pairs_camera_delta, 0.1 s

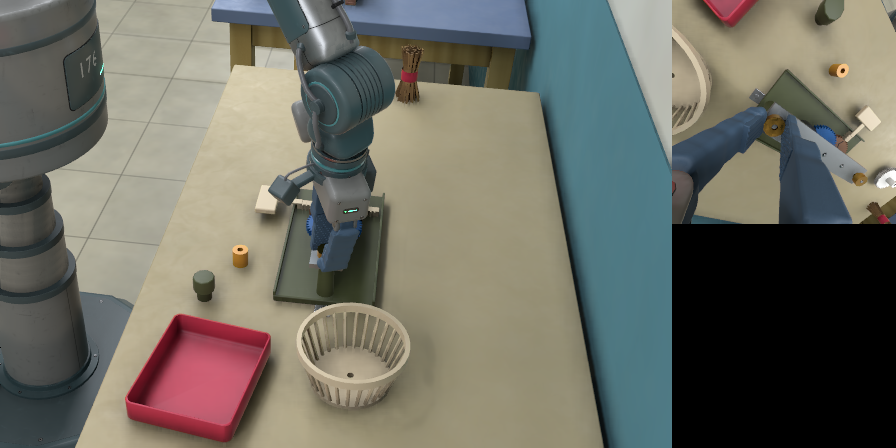R -14 24 1112, -11 67 74, -29 -73 62, 23. Camera 771, 5 -80 -60

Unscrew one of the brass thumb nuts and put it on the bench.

position x=-6 y=+2 z=-2 rotation rx=+1.1 ry=-24.0 rz=-18.0 grip=-23
